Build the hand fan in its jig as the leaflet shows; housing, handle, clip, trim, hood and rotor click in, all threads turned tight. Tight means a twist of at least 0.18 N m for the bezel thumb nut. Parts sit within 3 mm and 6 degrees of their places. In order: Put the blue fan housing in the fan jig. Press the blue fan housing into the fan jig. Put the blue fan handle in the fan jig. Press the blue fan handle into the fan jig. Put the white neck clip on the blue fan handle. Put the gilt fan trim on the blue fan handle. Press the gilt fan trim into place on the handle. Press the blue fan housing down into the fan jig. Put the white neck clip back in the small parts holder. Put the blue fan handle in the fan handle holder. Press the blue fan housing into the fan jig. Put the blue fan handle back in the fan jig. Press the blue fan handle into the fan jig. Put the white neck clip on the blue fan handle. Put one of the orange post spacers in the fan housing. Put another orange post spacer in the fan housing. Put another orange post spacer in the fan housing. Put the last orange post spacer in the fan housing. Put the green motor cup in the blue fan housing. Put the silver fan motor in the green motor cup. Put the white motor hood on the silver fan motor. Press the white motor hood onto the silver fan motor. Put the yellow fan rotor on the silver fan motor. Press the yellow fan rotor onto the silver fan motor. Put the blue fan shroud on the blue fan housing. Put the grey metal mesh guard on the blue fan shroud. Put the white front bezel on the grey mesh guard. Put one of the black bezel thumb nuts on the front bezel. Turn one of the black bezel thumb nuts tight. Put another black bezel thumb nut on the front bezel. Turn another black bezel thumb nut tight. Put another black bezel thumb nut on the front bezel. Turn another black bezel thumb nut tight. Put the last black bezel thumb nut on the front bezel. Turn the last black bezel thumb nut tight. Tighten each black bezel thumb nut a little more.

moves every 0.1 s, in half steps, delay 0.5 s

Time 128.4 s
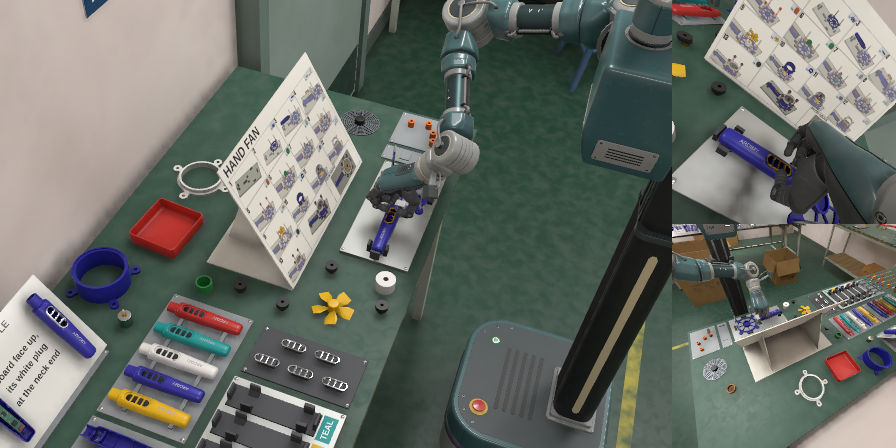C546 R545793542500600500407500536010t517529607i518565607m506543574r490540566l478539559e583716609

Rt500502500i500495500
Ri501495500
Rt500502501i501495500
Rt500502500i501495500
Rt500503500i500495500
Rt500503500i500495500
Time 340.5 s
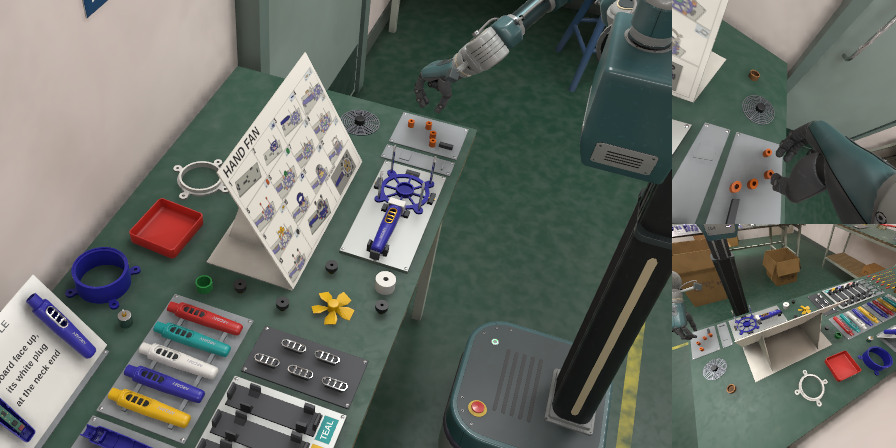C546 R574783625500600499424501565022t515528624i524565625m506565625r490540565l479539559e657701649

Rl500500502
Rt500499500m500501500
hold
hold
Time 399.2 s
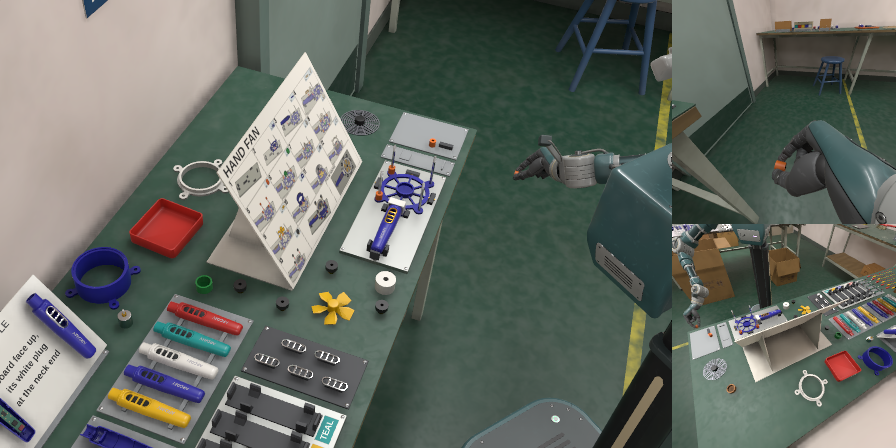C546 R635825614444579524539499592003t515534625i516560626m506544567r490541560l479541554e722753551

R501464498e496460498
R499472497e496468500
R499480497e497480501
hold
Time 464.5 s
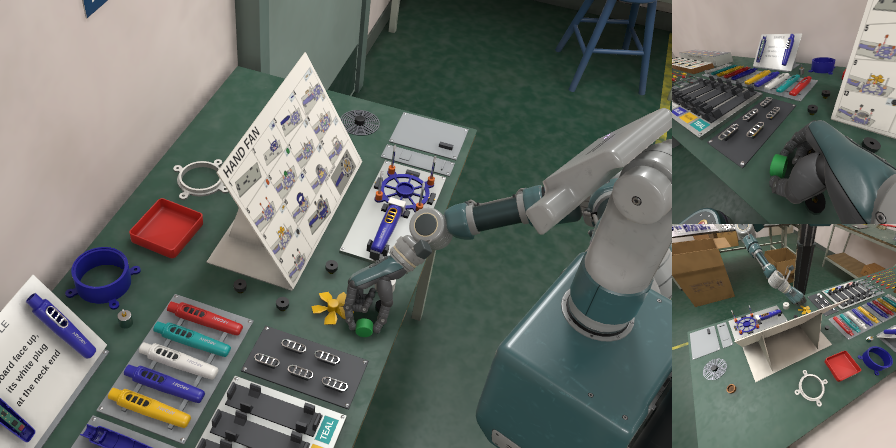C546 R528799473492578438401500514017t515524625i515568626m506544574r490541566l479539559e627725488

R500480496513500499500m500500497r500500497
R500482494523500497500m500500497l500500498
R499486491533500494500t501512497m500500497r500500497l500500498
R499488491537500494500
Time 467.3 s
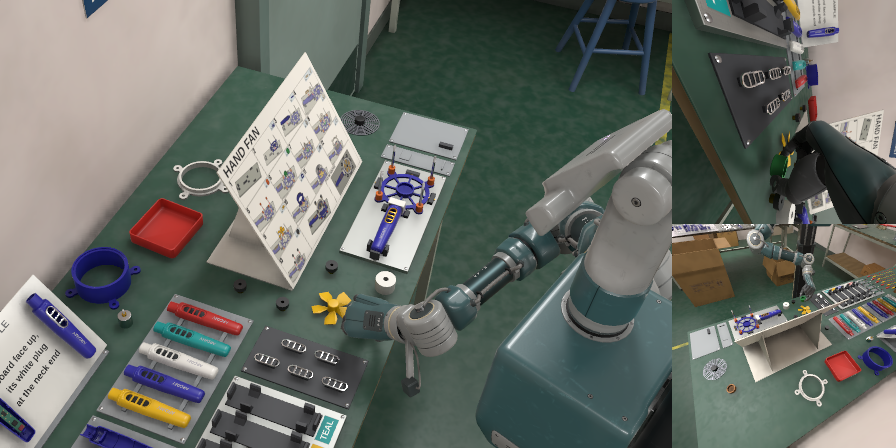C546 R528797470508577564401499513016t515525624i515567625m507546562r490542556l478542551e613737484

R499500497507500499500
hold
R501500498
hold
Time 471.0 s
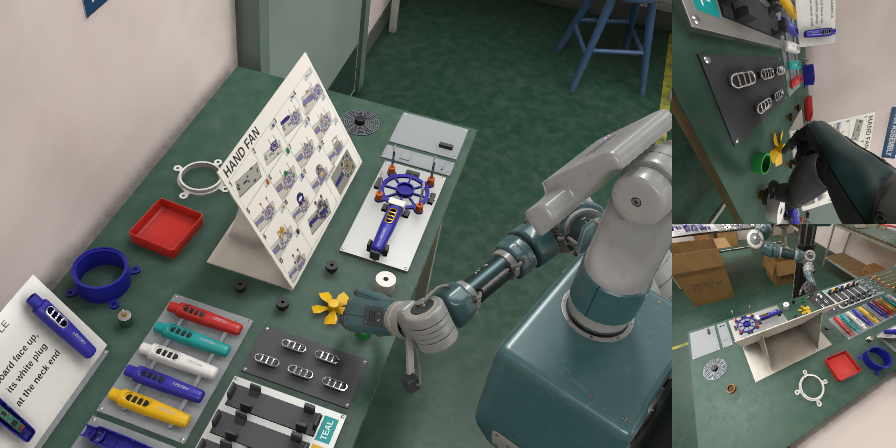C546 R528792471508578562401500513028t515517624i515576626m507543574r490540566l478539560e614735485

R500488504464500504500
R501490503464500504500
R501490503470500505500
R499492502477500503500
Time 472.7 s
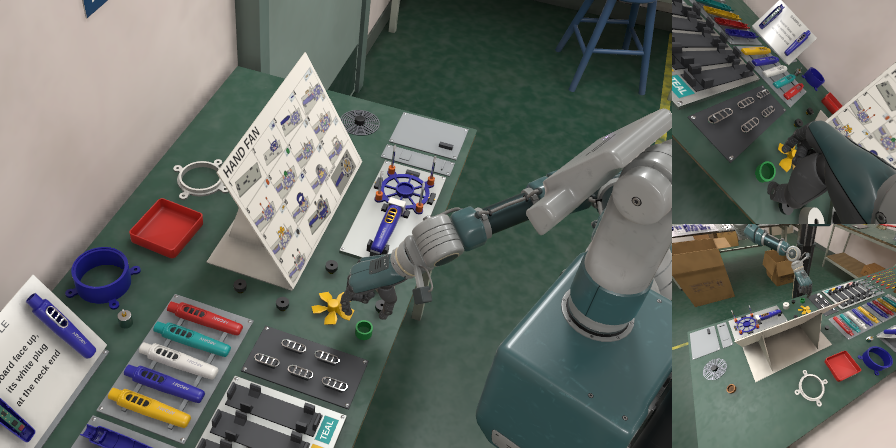C546 R528787471500600500401500513034t515513625i516582626m506543581r490540566l478539560e629717491

hold
R501498498500490500500t500505501i500491501m500495499
R501496498500482500500t500510501i500485501m500489499
R503494499500474500500t500514501i500485501m500489500
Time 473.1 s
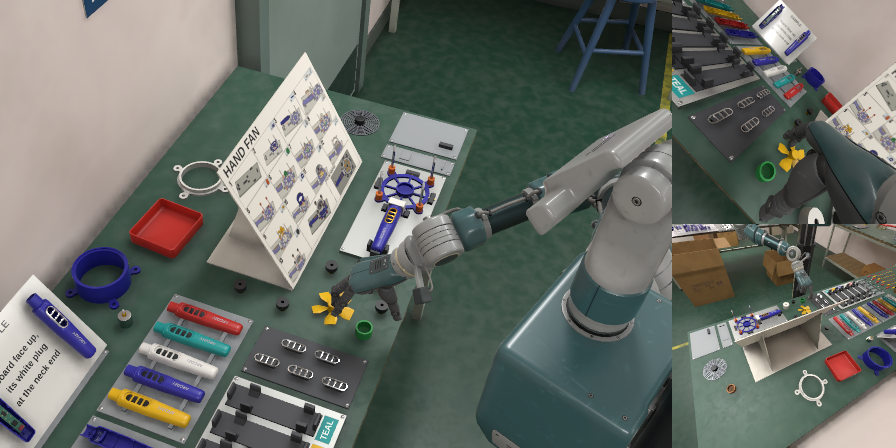C546 R528787471500600500401500513096t515489623i523604625m506601626r490540566l478539560e629717491

R501494498500470500500t500513500i500487500m500487500
R501494498500474500500t500512500i500487500m500487500
R501494498500482500500t500512500i500488500m500488500
R501496498500488500500t500512500i500495500m500488500
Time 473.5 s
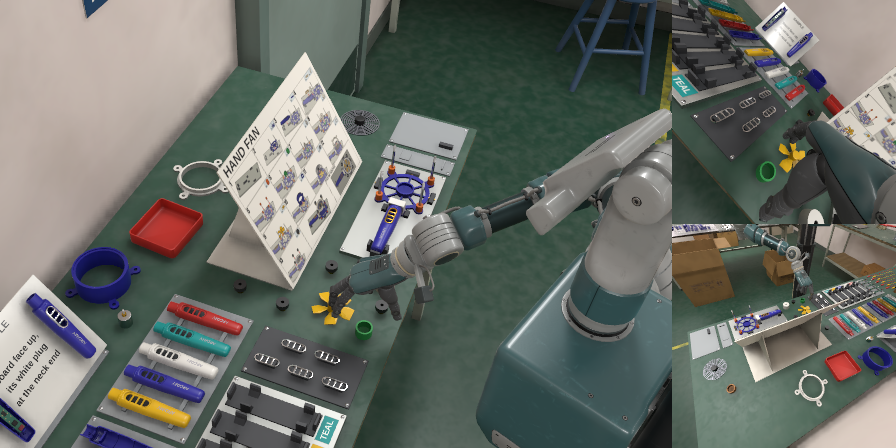C546 R528787471500600500400500509095t515491624i524600625m506603625r490540566l478539560e629717491

R499498497500492500500t500504500i500496500m500495500
R499500497500496500500t500503500m500495500
Rt500499500i500499500m500499500
R501498498t500505500i500498500m500497500r500500499l500500499
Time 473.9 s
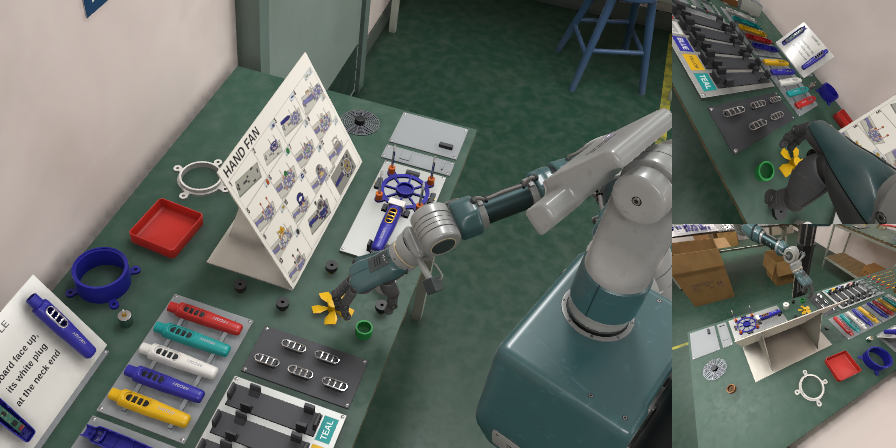C546 R528786472500600499400500491061t515508624i524582625m506586625r490540566l478539560e628713492

Rt500501500i500499500m500499500r500501500l501500500
Rt500503500i500498500m500499500
Rt500501500i500501500r500500501
Ri500501500
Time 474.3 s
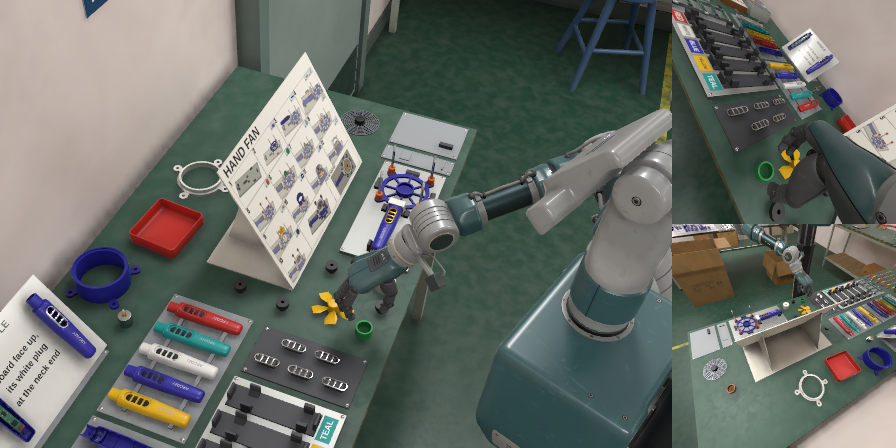C546 R528786472500600499401500486047t515515624i524576625m506577625r490540566l478539560e628712493

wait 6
R500526496
R500552496
R500558496
R499546497e488516497
R502532496e492508499
R500520496
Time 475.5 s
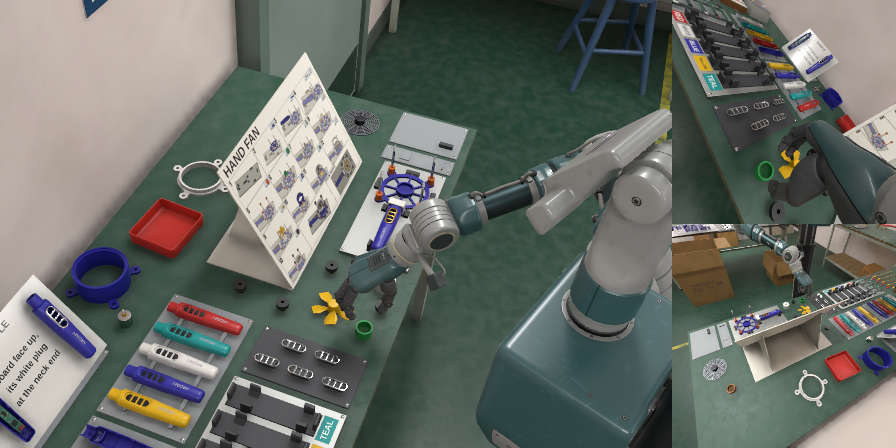C546 R528786472500600499401500486043t515518625i524576625m506576625r490540566l479539560e628712493

R501510498
hold
hold
hold
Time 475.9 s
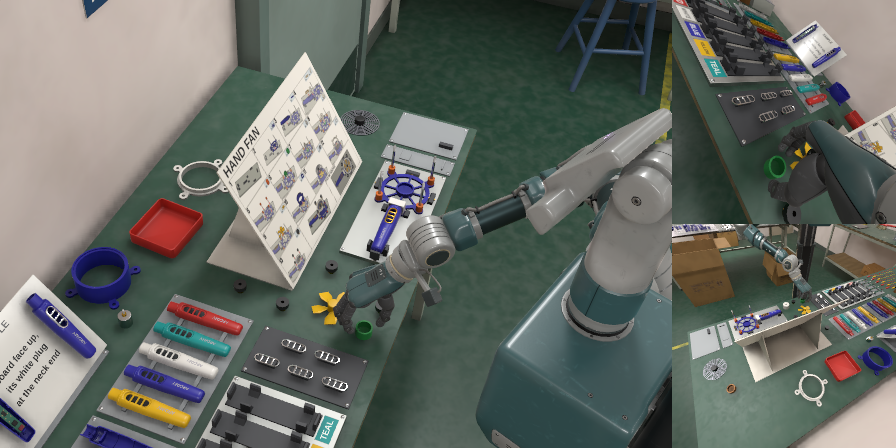C546 R528797472500600499401500486043t515518625i524576625m506576625r490540566l479539560e626716492

hold
Rt500505500i500495500m500495500
hold
Rt500505500i500495500m500495500
Rt500504500i500495500m500495500
Rt500504500i500495500m500495500
Rt500505500i500495500m500495500
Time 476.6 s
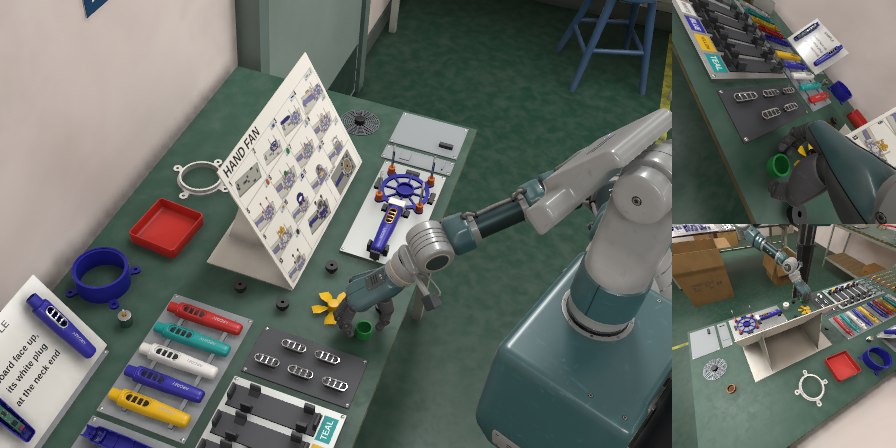C546 R528799472500600499401500486043t515518625i524576625m506576625r490540566l479539560e625717492

Rt500501500i500499500m501500500
Rt500506498i500498499m500499499r500500499l500500499
Rt501510497i499496498m500496498r500500497l500500497
Rt501512497i499495499m500494498
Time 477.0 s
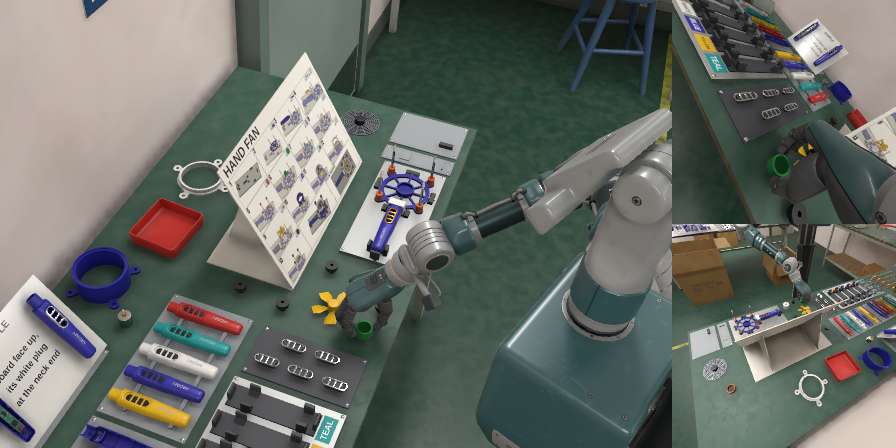C546 R528799472500600499401500486031t515524625i524570625m506570625r490540566l479539560e625717492

R500490496i499494499r500500497
R500472496r500500497l500500498
R504458517500504500500l501500498
R514456549500512500500t501507499i500496499m499497499r500500497l501501498
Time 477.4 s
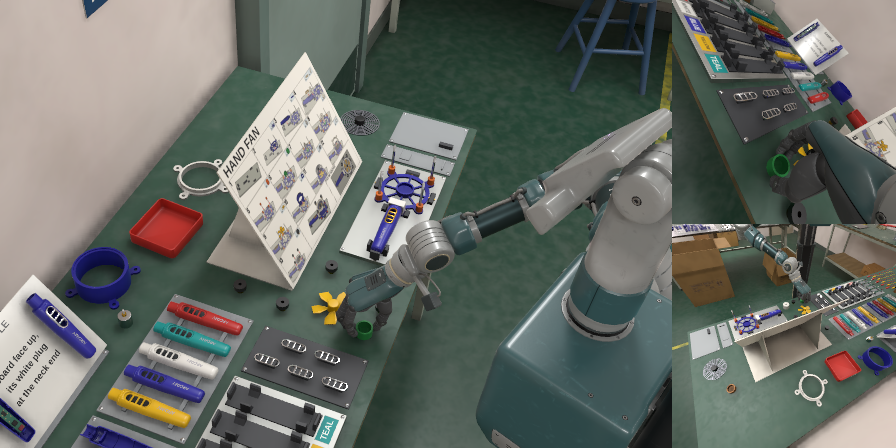C546 R528799472500600499401500486029t515525625i524568626m506568625r490540566l479539559e625717492

R523462579500520500500r500500497l500501498
R529470597500526500500l500500498
R528476603500528500500m500497499r500501498l500500498
R529478606500528500500
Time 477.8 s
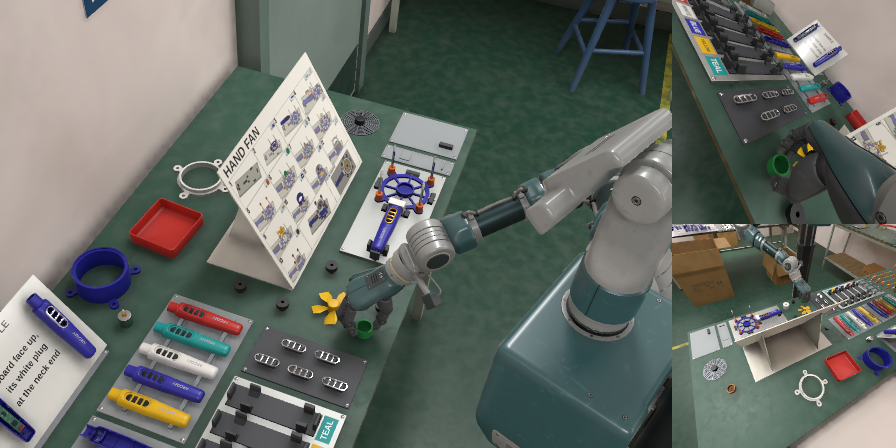C546 R528797471500600499401500486027t515526624i524568625m507567625r490540562l479540556e626716492

R529480606503528499500
R530480604503528499500r499501499l500501499
R528480603500528500500
R529478606500528500500
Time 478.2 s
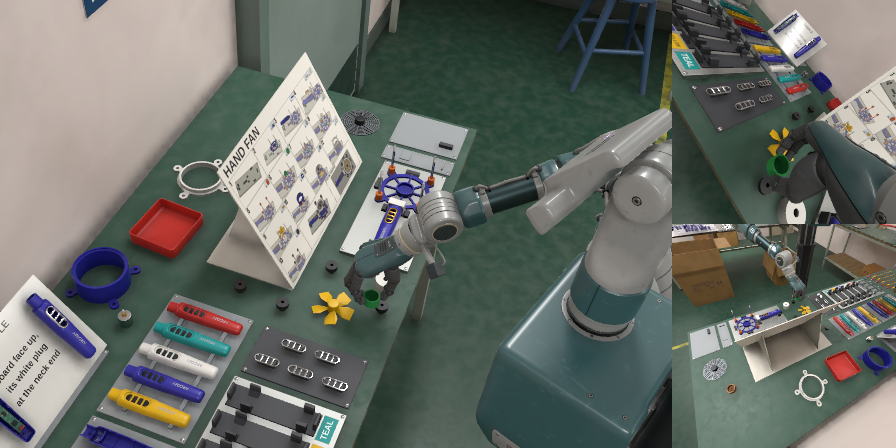C546 R533789486500600499400500498027t515525624i524568625m506567625r490540559l479540554e632710492

R529478606500528500500r500501499e501486503
R530478604502528501500
R530478604502528501500
R530478604501528498500
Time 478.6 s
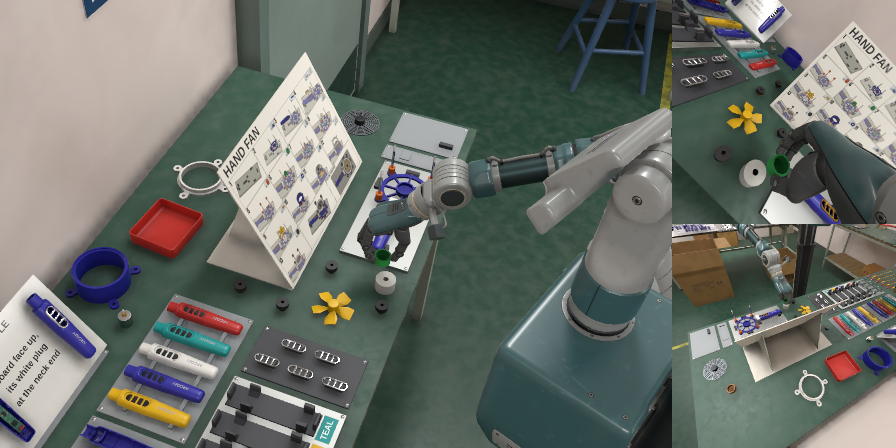C546 R539785508500600500402500518027t515525624i524568625m506567625r490541558l479541552e637705491

R528480603501528498500
R528482603502528501500
R528500599502526501500t501510498i499495499m500496499r500501499
R526528589500524500500
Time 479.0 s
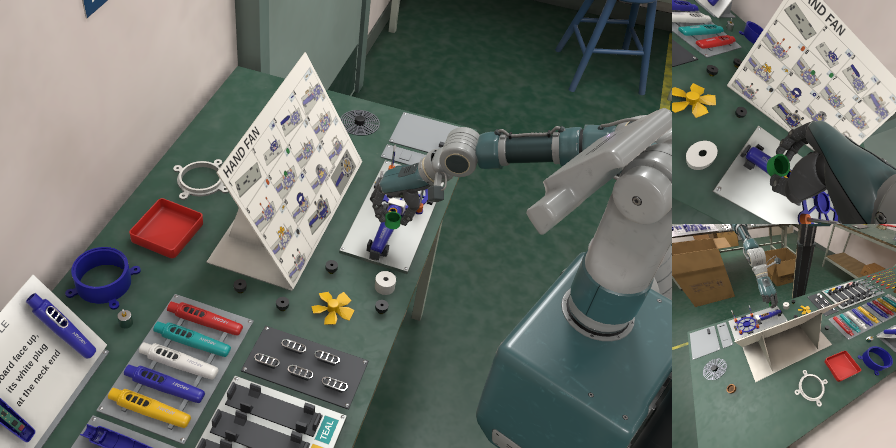C546 R545781531500600499407500538027t515525624i524568625m506567625r490542557l478541552e638703492

R519550564501518498500t501511498l500501499
R510558532503510499500t501511497m500495498e459528504
R503550508
R503534499502502501500t500508498m500496499
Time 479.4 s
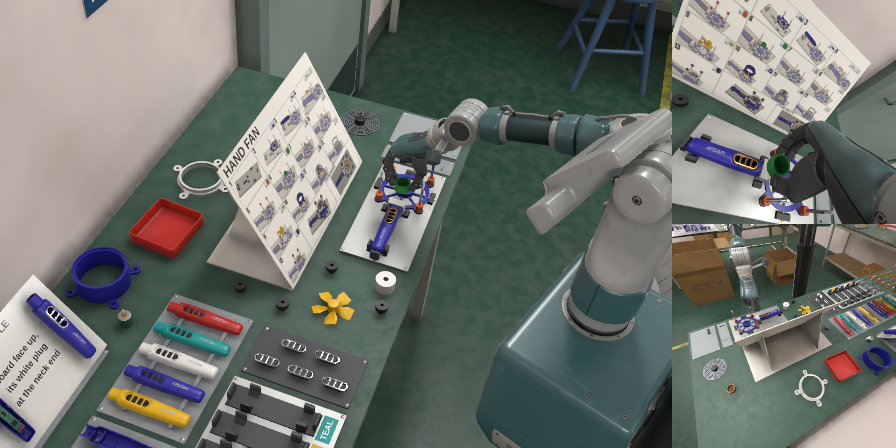C546 R552777553500600499417500556027t515525624i524568625m506567625r490542557l478541552e634703493

R500520496t500507499i499496499m500497499
hold
hold
Rl500499501
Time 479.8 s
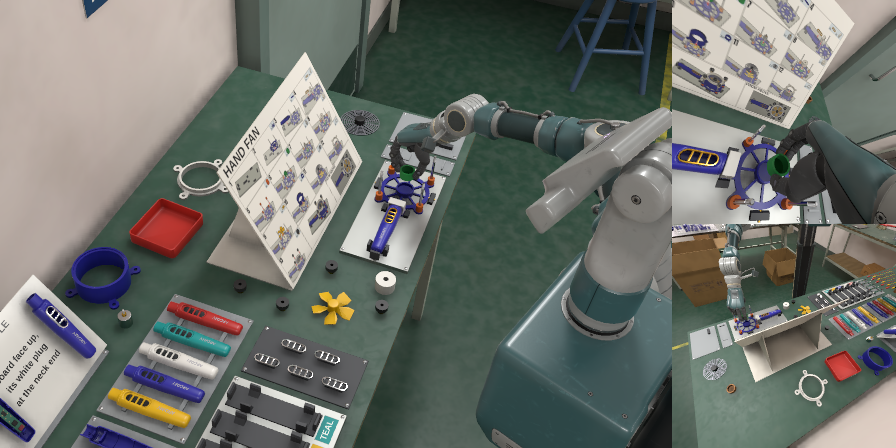C546 R556785567500600499425501566027t515526624i524568625m506567625r490543556l478542551e626709494

hold
hold
hold
hold
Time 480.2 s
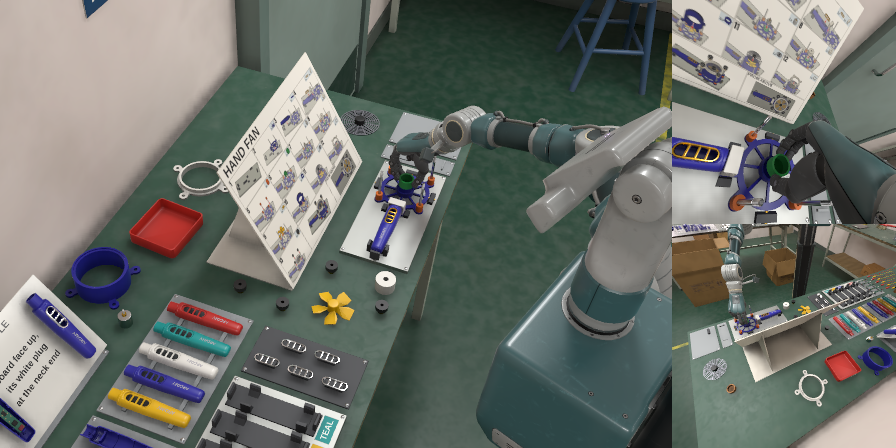C546 R556791568499600499425500567027t515526624i524568625m506567625r490543556l478542551e624711494

R500496496
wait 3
R502504496
R501510498
R499514497
R500514496
R502512496
R500508496
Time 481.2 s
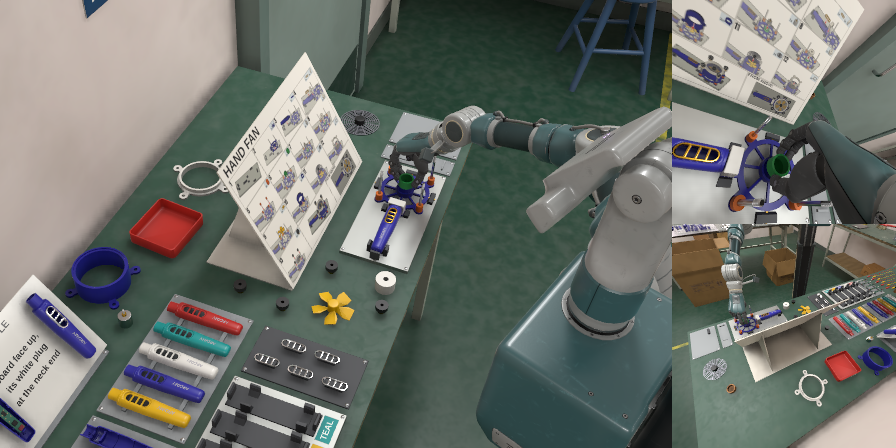C546 R556791568500600499425500567027t515526625i523568625m506567625r490543556l478541551e624711494

hold
R500500496
hold
hold
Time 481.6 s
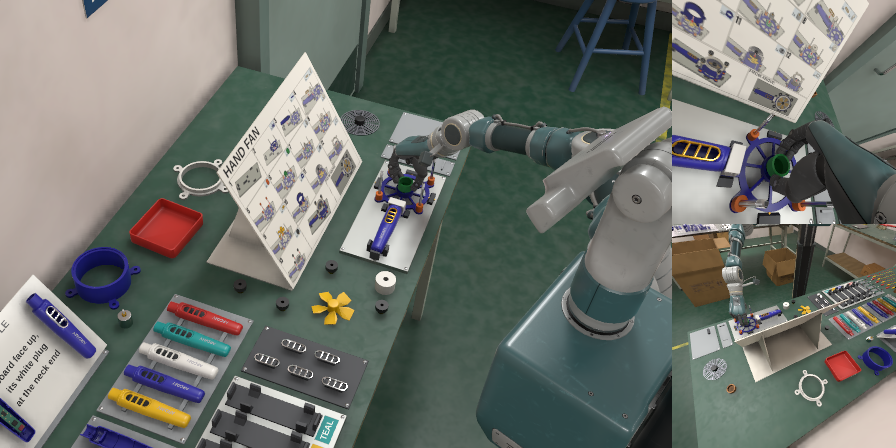C546 R556794568500600499425500566027t515526625i523568625m506567625r490543556l478541551e623713494

hold
hold
Rt500506499i500497500m500498500
Rt500502500i500499500m500499500
Rt500499500i500501500m500501500
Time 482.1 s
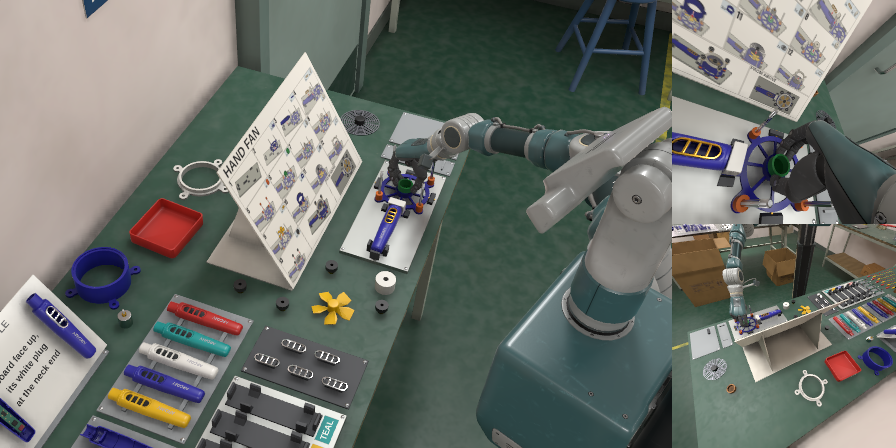C546 R556795568499600500425500567027t515525625i523568625m506567625r490543556l478541551e622713494

Rt500499500
Rt500498500i500502500m500503500
Rt500498500i500503500
Rt500496500i500504500m500506501
Rm500506501
Rt500498500m500506501
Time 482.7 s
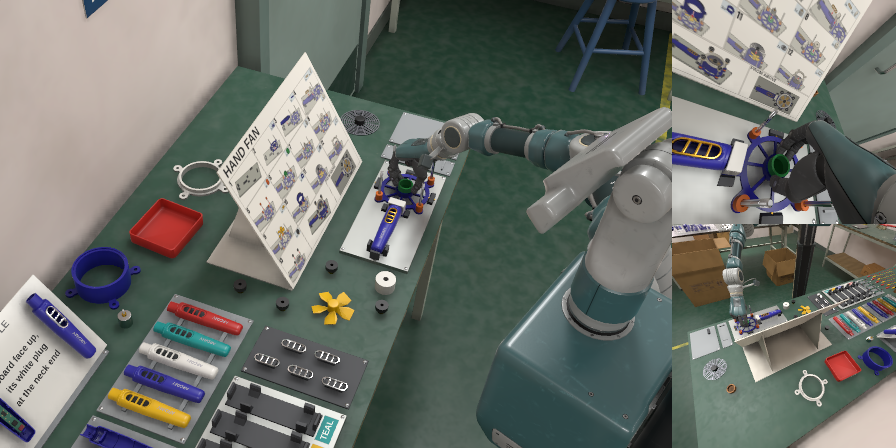C546 R556795568499600500425500567029t515524625i524568626m506567625r490543556l478541551e622713494

Rm500501500r500499504l500500501
Rl501497503
Rr500498507l501498505
Rl501499503
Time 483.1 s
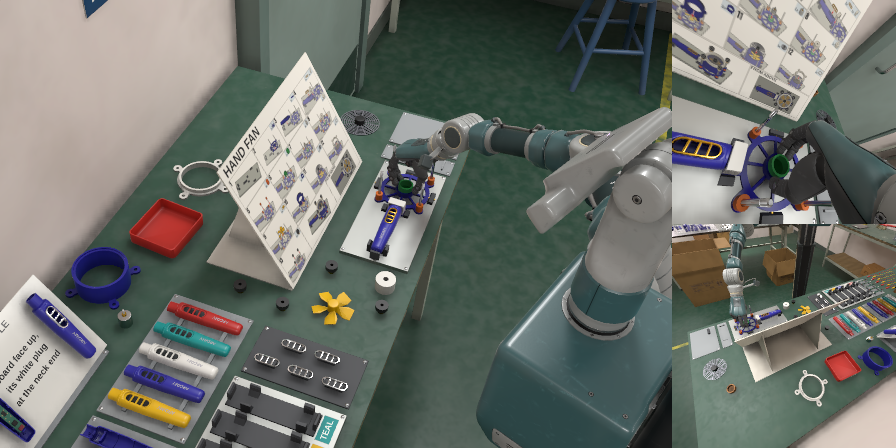C546 R556795568500600500425500567034t515522625i524571626m506569624r490543556l478541551e622713494

Rr500501503
Rr500500502l501499502
R500492496t500502499i500499500m500499500r500500502
R498466495l500500502
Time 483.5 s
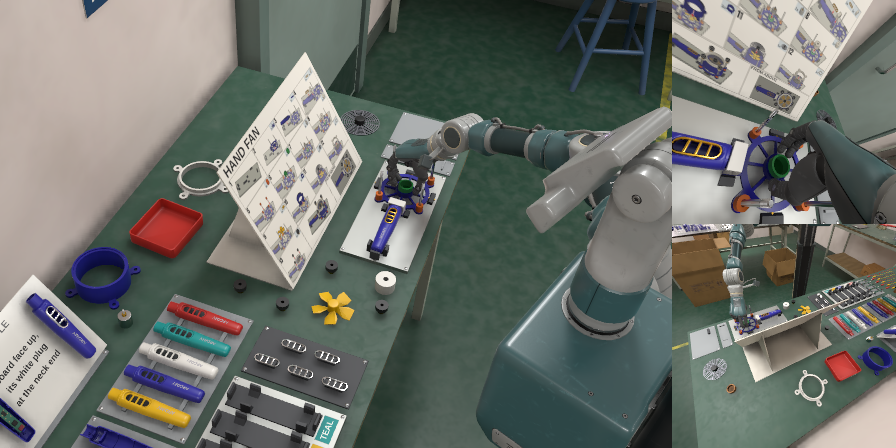C546 R556795568500600499425500567039t515520625i524573626m506574625r490542559l478540553e622714494

R491436490t500501500r500499501
R477410482r500499501l500500501
R463402469l500500501
R449402461
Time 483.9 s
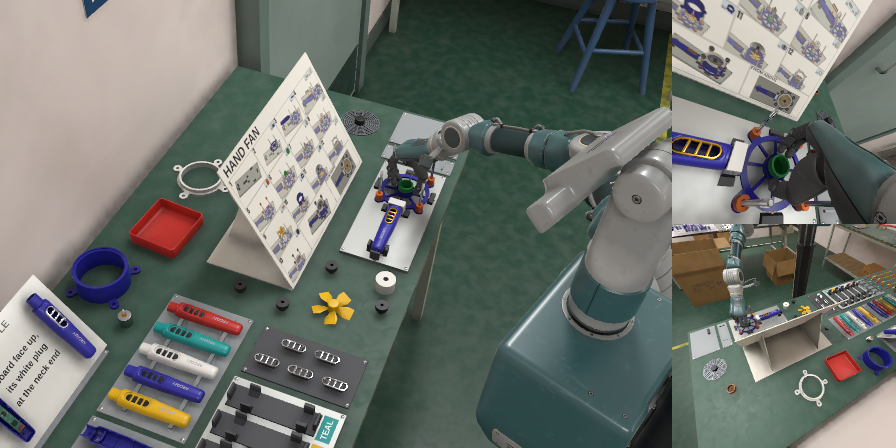C546 R556795568500600499425500567039t515520625i524573626m506573625r490541564l479539557e622713494

R439408455e497466507
R433412452e488472508
R433414452e481472509
R434414451e477478508
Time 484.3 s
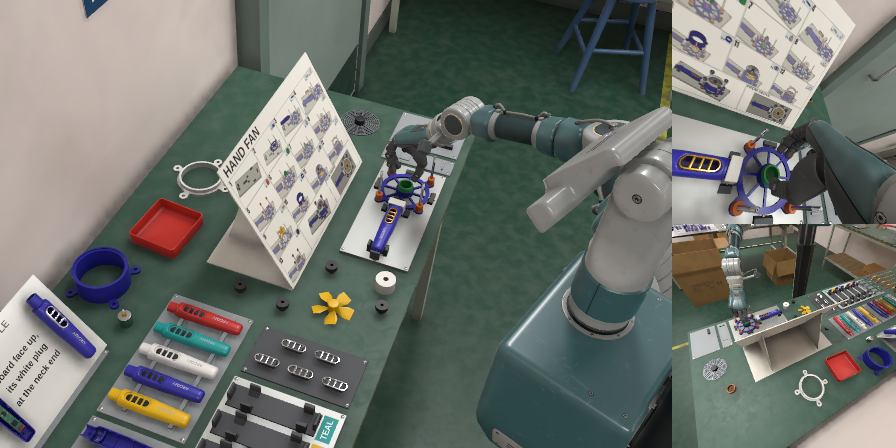C546 R553782566499600500425500567036t515521625i524572626m506572625r490540566l479539559e626708494

R432414450
R432416450
R431414452
R431414452
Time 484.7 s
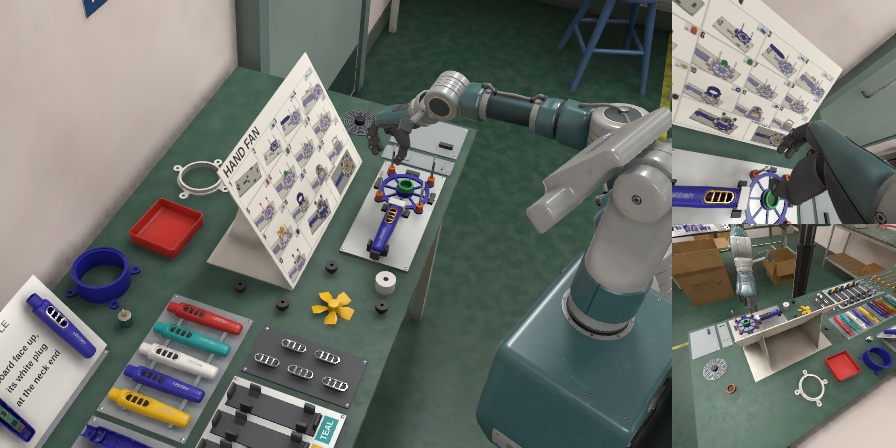C546 R540763557499600500425500567036t515521625i524572626m506572625r490540566l478539559e627701496

R431414452
R434416451e448470506
R436418451
R445430460501500498500
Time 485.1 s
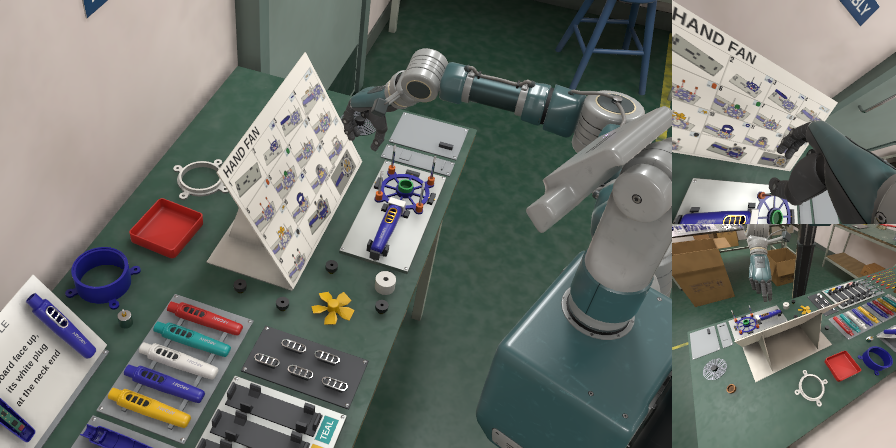C546 R526746548499600500425500567036t515521625i524572626m506572625r490540566l478539559e621696498

R459444470
R474464478
R485478485
R493490491
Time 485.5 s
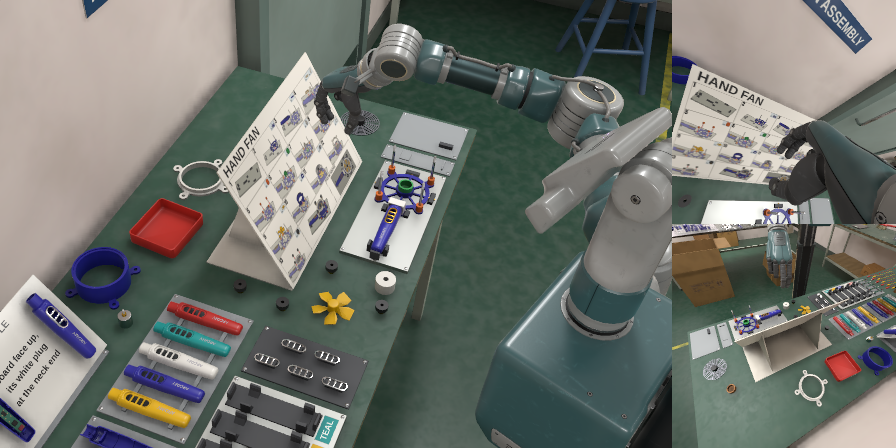C546 R512729539499600499425500567036t515521625i524572626m506572625r490540566l478539559e611691499

hold
hold
hold
hold
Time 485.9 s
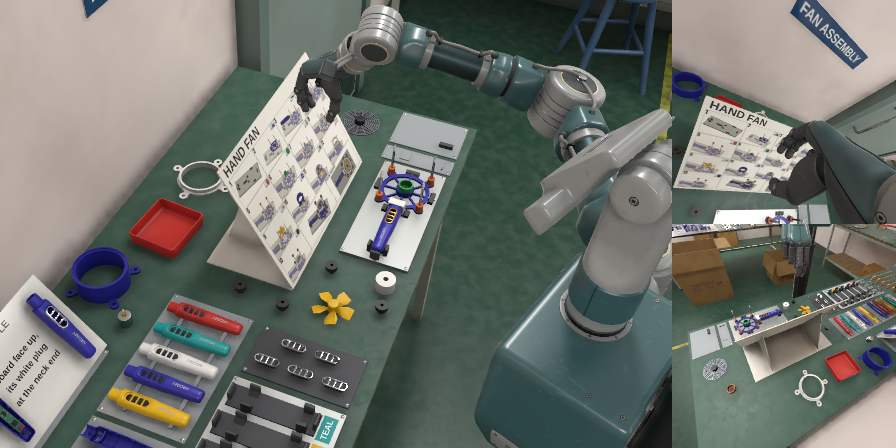C546 R504719533500600499425500566036t515521625i524572626m506572625r490540566l478539559e602687499

hold
R501500498
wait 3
B502501504
B507503516
B514507534
B521510551
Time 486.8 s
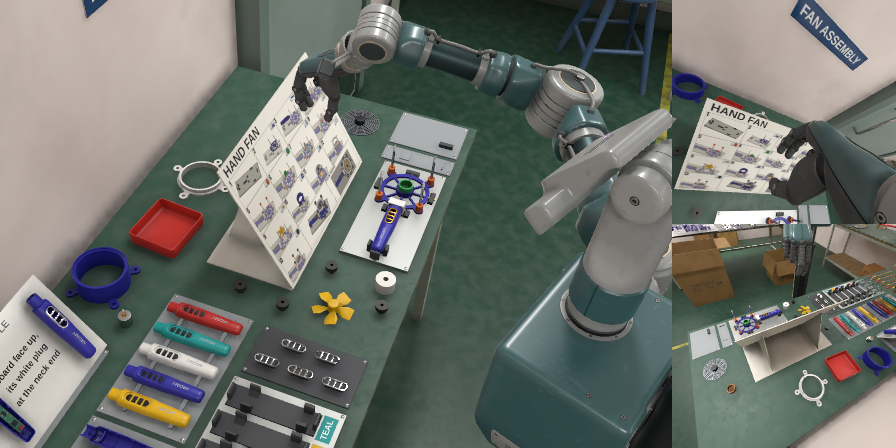C546 R503718533500600499425500566036t515521625i524572626m506572625r490540566l478539559e601686499

B526513563
B529515569
B528515569
B526513563
B521511553
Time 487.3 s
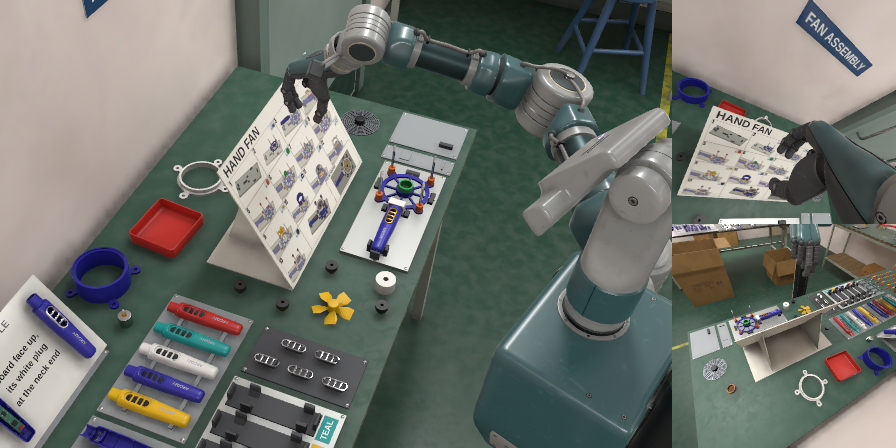C546 R495718530500600499423500563036t515521625i524572626m506572625r490540566l478539559e593686501

B515508538
R505498498 B508504520
hold
hold
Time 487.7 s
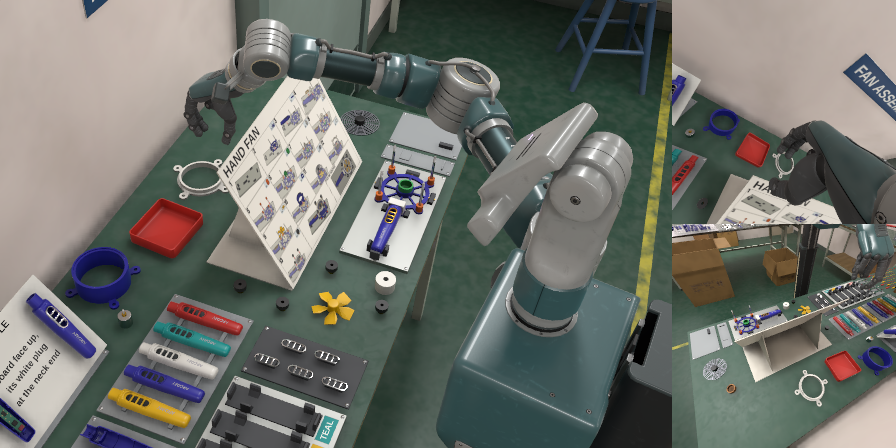C546 R453718512500600499412501547036t515521625i524572626m506572625r490540566l478539559e556686502

hold
hold
hold
hold
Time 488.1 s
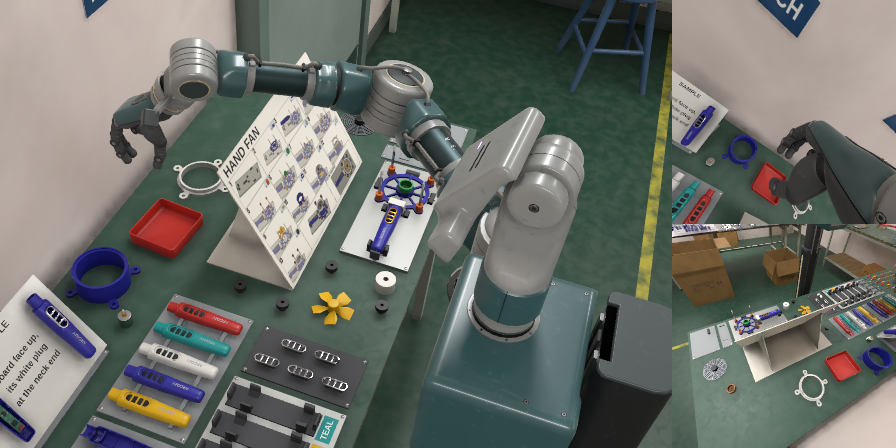C546 R430718496501600500407501536036t515521625i524572626m506572625r490540566l478539559e534686499

hold
hold
R502502496
R497524488
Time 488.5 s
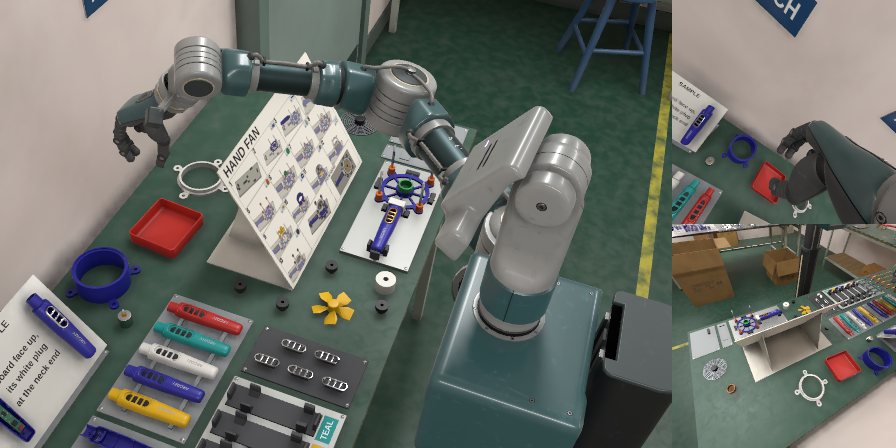C546 R431718497500600499407500537036t515521625i524572626m506572625r490540566l478539559e534686499

R489552480
R482578471
R479592467
R479600463
